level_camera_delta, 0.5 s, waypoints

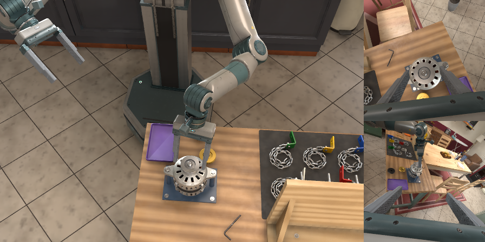R -398 953 815, 61 56 -55, -44 -34 -83, 128. L -3 1177 588, -11 93 -35, -95 0 30, 88. Camera 2215, -2 84 54, 100 3 0

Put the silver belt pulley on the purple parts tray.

R500500500500500500500 L501517499500500500500
